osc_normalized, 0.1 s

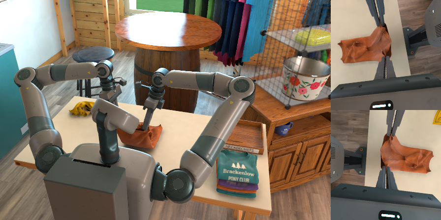R 428 -13 205, -10 25 -96, 99 -6 -12, 4. L 436 124 204, -12 -24 -96, -99 6 11, 4. Base. Camera -658 -340 1045, 82 18 -55, 23 -97 2

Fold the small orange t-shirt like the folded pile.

[0.072, -0.002, -0.017, 0.000, 0.032, 0.002, 0.94, 0.066, -0.006, -0.012, 0.005, 0.030, -0.003, 1.00, 0.000, 0.000, 0.000]
